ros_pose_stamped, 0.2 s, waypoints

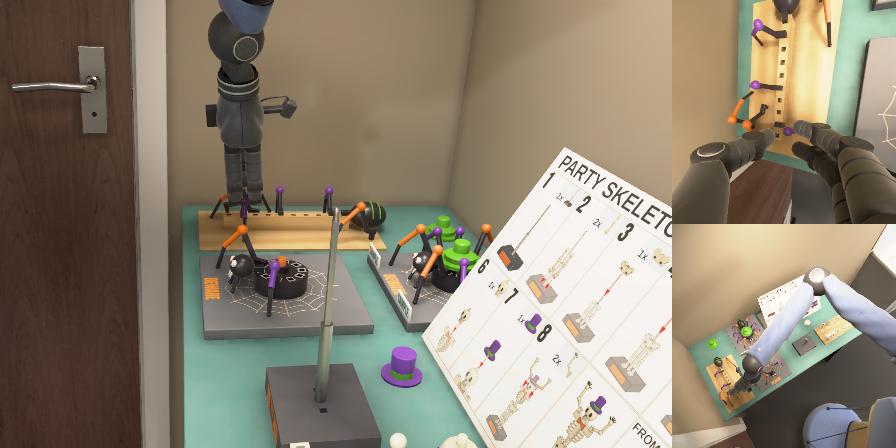R 798 -66 896, 29 20 -94, -60 -72 -34, 22, tips 0 -23 177, 15 21 178, -15 22 178. Base. Camera 20 -826 1276, 75 55 -37, 61 -79 8
pose: {position: {x: 0.7980, y: -0.0659, z: 0.8965}, orientation: {x: -0.922, y: 0.343, z: -0.102, w: 0.146}}
gripper: {position: 0.0219}
thumb: {thumb_x: 0.0000, thumb_y: -0.0229, thumb_z: 0.1768}
index: {index_x: 0.0152, index_y: 0.0215, index_z: 0.1784}
middle: {middle_x: -0.0152, middle_y: 0.0215, middle_z: 0.1780}
base: {forward: 0.0000, left: 0.0000, turn_left: 0.000}

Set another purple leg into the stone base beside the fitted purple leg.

pose: {position: {x: 0.8004, y: -0.0652, z: 0.8901}, orientation: {x: -0.921, y: 0.347, z: -0.102, w: 0.146}}
gripper: {position: 0.0221}
index: {index_x: 0.0152, index_y: 0.0220, index_z: 0.1787}
middle: {middle_x: -0.0152, middle_y: 0.0219, middle_z: 0.1784}
base: {forward: 0.0000, left: 0.0000, turn_left: 0.001}
